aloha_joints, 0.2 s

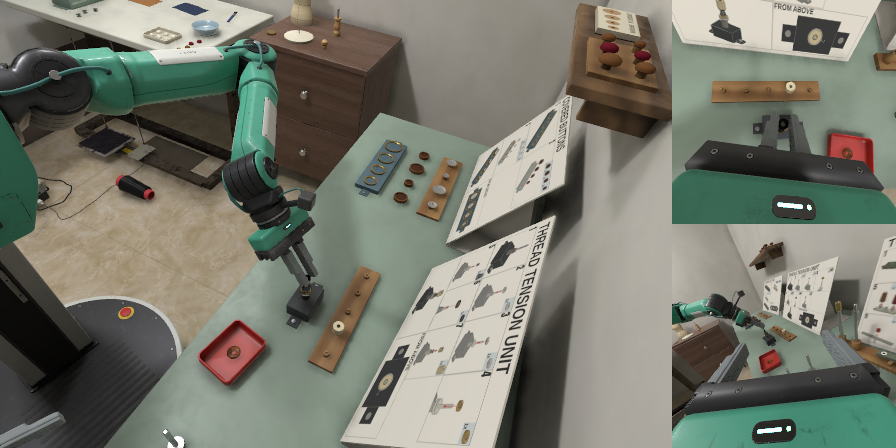R joints 43 47 -52 117 -74 24 -32, 551 -38 207, 30 95 -7, 94 -30 -17, 110. L joints 41 80 -52 131 -133 64 57, 529 378 106, 62 0 -79, 1 -100 0, 15. Torso joints 537. Camera 795 40 695, -37 59 -72, 79 60 8
[0.724, 1.388, -0.902, 2.278, -2.329, 1.116, 0.991, 0.14, 0.749, 0.814, -0.904, 2.048, -1.295, 0.413, -0.561, 1.00, 0.537]

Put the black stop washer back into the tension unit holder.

[0.718, 1.388, -0.905, 2.276, -2.336, 1.109, 0.993, 0.00, 0.749, 0.813, -0.904, 2.048, -1.295, 0.413, -0.561, 1.00, 0.537]
